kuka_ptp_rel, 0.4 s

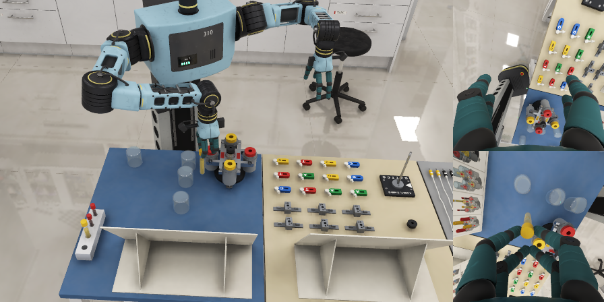R joints 98 37 -105 121 90 -79 -84, 372 -86 238, 1 -1 -100, -98 21 -1, 14, tips 19 -17 131, 19 14 131, -19 7 130, -19 -4 130. L joints 126 108 -114 134 -90 105 13, 303 390 305, 0 0 -100, 96 -26 0, 112, tips 19 66 131, 19 -66 131, -19 -66 131, -19 66 131. Torso joints 805. Base. Camera 1329 -540 1226, -64 35 -68, 46 89 2

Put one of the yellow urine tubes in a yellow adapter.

R: PTP_REL {A1 -0.39, A2 -15.71, A3 1.81, A4 -9.33, A5 1.93, A6 -0.33, A7 -3.30}
R: GRIP(0.2)
L: PTP_REL {A1 0.51, A2 -0.38, A3 0.68, A4 -0.01, A5 0.89, A6 0.85, A7 0.40}
SET_torso({t1 -5.4})
